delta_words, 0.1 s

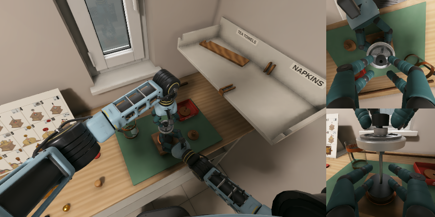R 14 661 337, -62 21 76, 78 0 63, 31, tips 19 -23 131, 19 24 131, -19 24 131, -19 -24 131. L 9 562 358, -1 100 1, -98 0 -20, 28, tips 18 22 131, 19 -22 131, -19 -22 131, -19 21 131. Base. Camera 761, 0 80 60, 100 0 0

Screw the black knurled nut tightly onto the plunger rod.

R right 1 down 10 near 1 tipnear 1 tipright 1 open 1t500500500i500500500m500497499r500500500 L down 2 away 2 tipaway 0 close 1t500501500i500500500m500500500r500500500 B500500500
